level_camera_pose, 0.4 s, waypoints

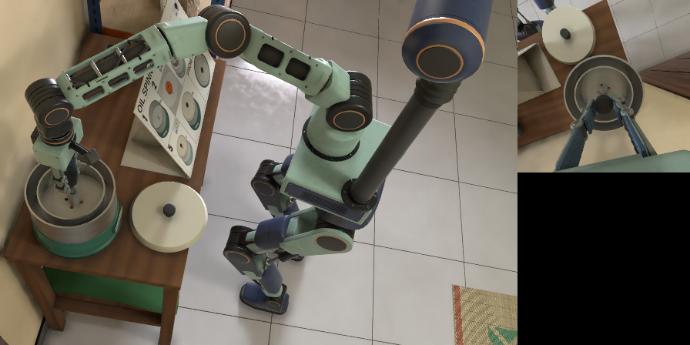R -232 1156 616, 0 100 0, -25 0 -97, 36. Base. Camera 1375, 15 86 50, 99 -17 0
R442789404500600500475500403036 B500500500

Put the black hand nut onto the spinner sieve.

R442791404500600500475500403026
